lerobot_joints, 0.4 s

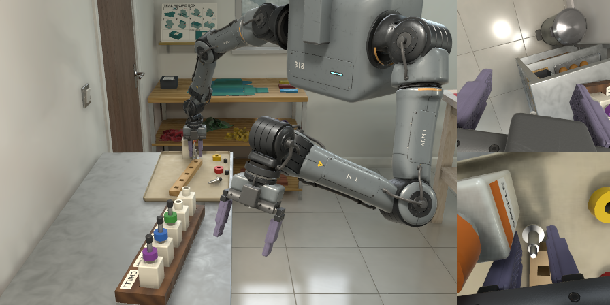R joints 19 76 -134 45 27 28 59, 7 -787 893, 0 1 -100, -82 58 1, 31. L joints 13 18 -24 118 41 -110 19, 489 220 1142, 33 1 -94, 50 -85 17, 94. Torso joints 639. Camera 967 874 1640, -52 -77 -36, -82 57 -1
{"right_j1.pos": 19.5, "right_j2.pos": 76.5, "right_j3.pos": -134.4, "right_j4.pos": 45.3, "right_j5.pos": 27.2, "right_j6.pos": 28.5, "right_j7.pos": 59.2, "right_grip.pos": 33, "left_j1.pos": 13.1, "left_j2.pos": 17.5, "left_j3.pos": -24.0, "left_j4.pos": 118.0, "left_j5.pos": 40.7, "left_j6.pos": -109.7, "left_j7.pos": 19.1, "left_grip.pos": 100, "t1.pos": 638.6}

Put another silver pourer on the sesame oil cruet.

{"right_j1.pos": 19.8, "right_j2.pos": 76.3, "right_j3.pos": -134.7, "right_j4.pos": 45.6, "right_j5.pos": 26.7, "right_j6.pos": 27.7, "right_j7.pos": 59.0, "right_grip.pos": 0, "left_j1.pos": 13.1, "left_j2.pos": 17.5, "left_j3.pos": -24.0, "left_j4.pos": 118.0, "left_j5.pos": 40.7, "left_j6.pos": -109.7, "left_j7.pos": 19.1, "left_grip.pos": 100, "t1.pos": 638.6}
